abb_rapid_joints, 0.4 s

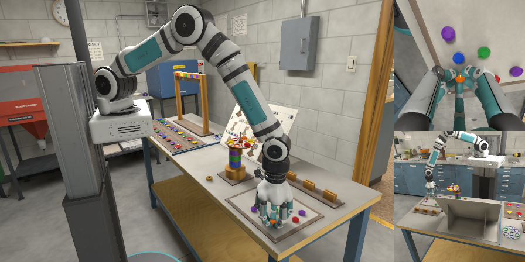R joints 41 58 92 0 30 12, 480 -365 19, 0 0 -100, 60 -80 0, 17, tips 0 -16 146, 17 -5 146, 10 14 146, -9 13 146, -15 -5 146. Torso joints 806. Base. Camera 121 -896 535, 23 92 -32, 96 -26 -6
MoveAbsJ [41.1,58.0,92.0,0.3,30.1,12.1], vmax, fine, tool0;
g_MoveTo 17.3;
Set_thumb [0.0,-16.2,146.4];
Set_index [16.7,-5.4,146.3];
Set_middle [10.4,14.1,146.1];
Set_ring [-9.4,13.2,146.4];
Set_little [-14.6,-4.8,146.2];
Set_torso [806.4];
Set_base [0.0,0.0,0.0];

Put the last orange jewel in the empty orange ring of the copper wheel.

MoveAbsJ [39.1,50.4,98.4,0.3,31.4,11.3], vmax, fine, tool0;
g_MoveTo 2.3;
Set_thumb [0.0,-7.4,141.9];
Set_index [4.7,-1.6,139.8];
Set_middle [3.1,4.1,139.7];
Set_ring [-2.0,3.1,139.8];
Set_little [-3.3,-1.0,139.3];
